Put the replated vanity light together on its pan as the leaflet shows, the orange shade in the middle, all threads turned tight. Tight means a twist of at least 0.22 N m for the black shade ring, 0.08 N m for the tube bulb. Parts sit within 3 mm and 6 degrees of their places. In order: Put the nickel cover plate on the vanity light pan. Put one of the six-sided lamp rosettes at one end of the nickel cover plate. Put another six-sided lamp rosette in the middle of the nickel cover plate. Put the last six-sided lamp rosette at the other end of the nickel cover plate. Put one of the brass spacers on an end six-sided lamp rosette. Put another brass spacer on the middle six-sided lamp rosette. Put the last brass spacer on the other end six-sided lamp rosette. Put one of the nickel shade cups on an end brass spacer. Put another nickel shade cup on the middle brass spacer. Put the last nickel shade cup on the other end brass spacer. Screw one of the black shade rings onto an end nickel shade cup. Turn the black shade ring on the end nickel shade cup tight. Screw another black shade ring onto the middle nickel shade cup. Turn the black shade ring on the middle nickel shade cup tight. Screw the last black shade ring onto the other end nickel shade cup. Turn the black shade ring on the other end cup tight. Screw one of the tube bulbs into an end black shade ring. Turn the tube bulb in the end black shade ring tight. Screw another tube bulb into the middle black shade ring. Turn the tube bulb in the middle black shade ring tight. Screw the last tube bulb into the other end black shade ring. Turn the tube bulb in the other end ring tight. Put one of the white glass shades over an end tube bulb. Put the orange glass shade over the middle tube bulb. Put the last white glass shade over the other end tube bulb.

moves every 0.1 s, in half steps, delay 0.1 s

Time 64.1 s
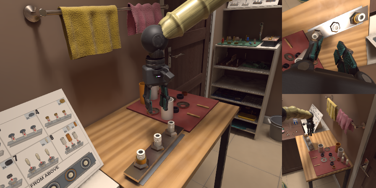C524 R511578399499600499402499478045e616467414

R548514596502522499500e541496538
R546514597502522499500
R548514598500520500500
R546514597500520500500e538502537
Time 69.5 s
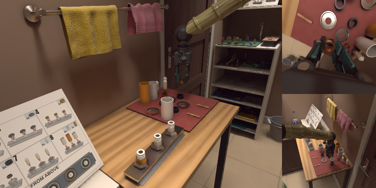C524 R551585481500600500410500543030e649470443

R459486404500486500500e476484468
R459492404498486501500e473486466
R459494404498486501500e469488467
R457496404498486501500e467490468
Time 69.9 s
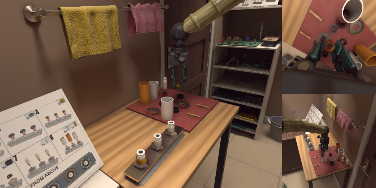C524 R542582460500600500406500534030e644466434

R458498402500486500500e465492467
R459498404500486500500
R459496406498486501500
R459496404498486501500e464496465
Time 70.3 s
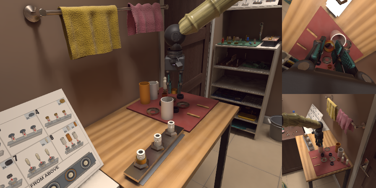C524 R533581439500600501403500523030e636463426

R459496404498486501500e464498465
R457498404498486501500e462500463
R457498404500486500500e462500463
R459498404501486502500e461502461
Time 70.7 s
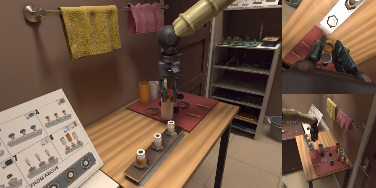C524 R524581417500600500401501512030e627463417

R460500408499486502500e461504461
R460504410498488501500e459508462
R463514417498488501500e457512467
R468528428500490500500e458514471
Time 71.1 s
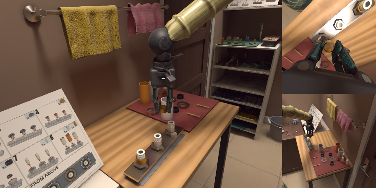C524 R515581396500600500400500502030e618464408

R477540444500492500500
R485548463498494501500
R492546480
R498536492501498502500
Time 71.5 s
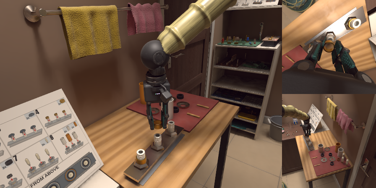C524 R509589384501600500400501496030e609467403

R501520498
hold
hold
hold
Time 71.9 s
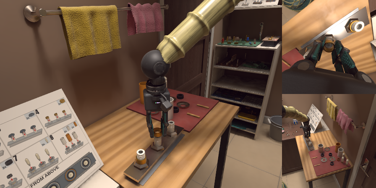C524 R509595383500600500400500495030e606469401

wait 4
R500502500
R500506500
R500508500
R500510500
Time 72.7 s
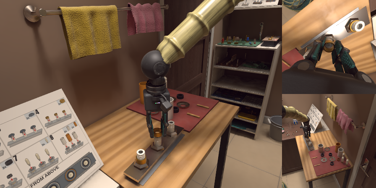C524 R509595383500600500400500495030e606469402

R500510500
R500510500
R500508500
R500508500
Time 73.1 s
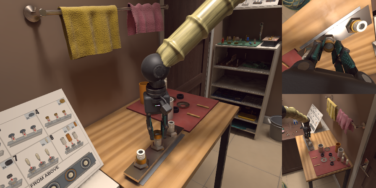C524 R509597383500600500400500495030e605470401

R499510498
R499510498
R500510500e497506509
R500508500e497506509
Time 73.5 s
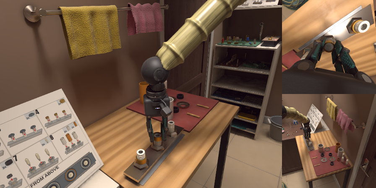C524 R509600383500600500400500495030e604471401

R500510500e497504503
R500510500e496504499
R500510500
R500510500
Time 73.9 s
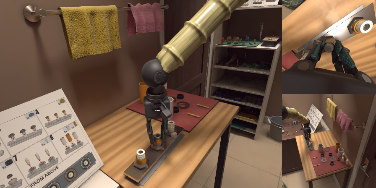C524 R509602383500600500400500495030e603472402

R500510500
R499510498
R500510500
R500510500
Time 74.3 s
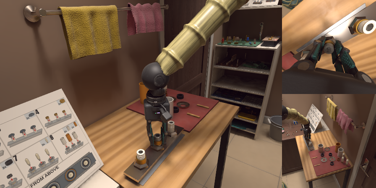C524 R509604383500600500400500495030e602473402

R500506500
hold
hold
R500500500500500500515
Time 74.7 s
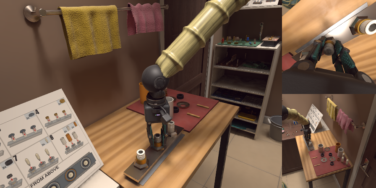C524 R509606383500600500400500495030e601473402

hold
hold
hold
hold
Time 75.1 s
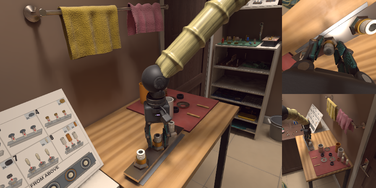C524 R509606383500600500400500495045e601473402

hold
R501474502
R502448508
R506430527e540478521
R511426549500498500500
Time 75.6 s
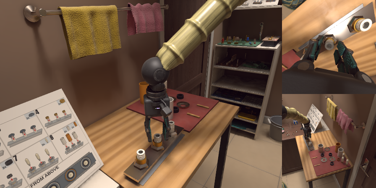C524 R509598384500600500400500495045e604471402

R512438576500496500500
R514456590499496498500
R517474597499494498500e537504562
R518486601500494500500e536510564
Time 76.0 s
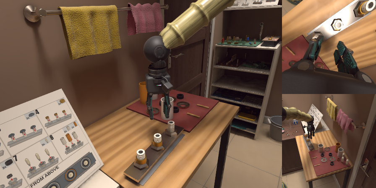C524 R512586401500600500400500492045e614468411

R519492605500496500500e532512559
R518496603500496500495e529514556
R518498601502494499500e528516552
R518500603502494499500e526520551
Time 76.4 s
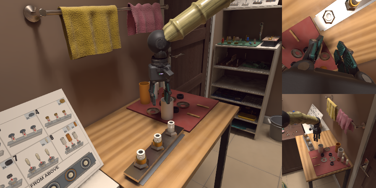C524 R516584425500600499401500488042e622470425

R518498603500496500500e525520549
R518498603500496500500e525522549
R518498601502494499500e525524547
R520500602502494499500e522526546
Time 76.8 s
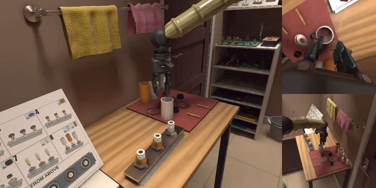C524 R520584447500600499401500484040e628475437

R518500603502496499500e521526544
R518498603502496499500
R518498603500494500500
R518498601500494500500
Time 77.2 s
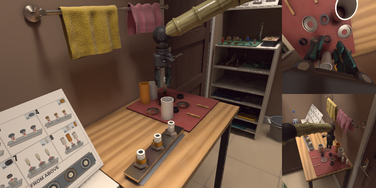C524 R524583471500600499402500480040e633481447

R518498601502494499500e513532538
R517500599e511536536
R516510589502496499500
R513520571
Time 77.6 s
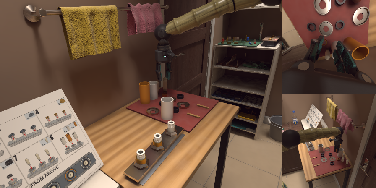C524 R528584493500600499403500476040e636488455

R508528541
R502532514
R501520502
R499506498501498502500
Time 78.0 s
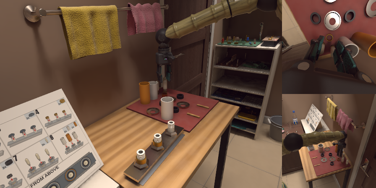C524 R529590501501600500403500475040e635494459

R499498498
hold
hold
hold
hold
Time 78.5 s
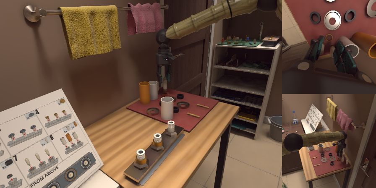C524 R529590501500600500403499474040e635494459

hold
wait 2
R501518498
R501540496e494514508
R499550496e491520511
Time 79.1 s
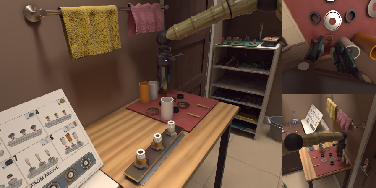C524 R530593501500600500403500474040e635494460

R499548498e491520511
R501542498e490516507
R499536498e491514505
R499520498e495510506
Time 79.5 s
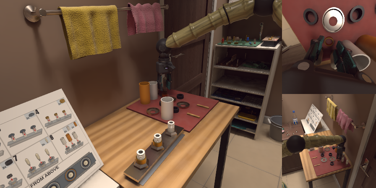C524 R529603501500600500403500474040e633498462

R500506500
hold
hold
hold
hold
